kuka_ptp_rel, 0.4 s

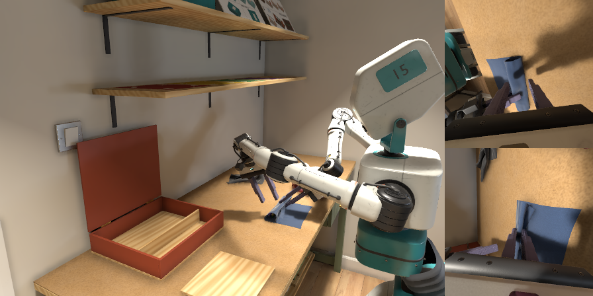R joints 120 31 -126 141 44 -72 31, 451 -114 29, 72 7 -69, -69 -1 -72, 14. L joints 102 -2 -101 42 131 -98 -42, 489 -39 72, -37 -21 -91, 93 1 -38, 54. Torso joints 212. Base. Camera 30 1109 596, 49 -83 -25, -86 -51 -1

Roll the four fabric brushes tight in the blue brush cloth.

R: PTP_REL {A1 0.05, A2 0.01, A3 0.03, A4 -0.01, A5 0.08, A6 0.02, A7 -0.04}
R: GRIP(10.0)
L: PTP_REL {A1 3.84, A2 3.57, A3 -2.76, A4 14.83, A5 -1.42, A6 9.77, A7 6.31}
L: GRIP(70.7)
